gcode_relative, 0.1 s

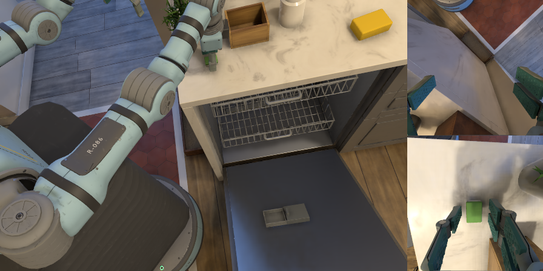R 562 -97 933, 1 14 -99, 70 71 10, 46. L 552 212 980, 0 0 -100, 0 100 0, 120. Camera 205 -493 1640, 20 35 -91, 60 -78 -17

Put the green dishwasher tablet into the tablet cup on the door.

G4 P0
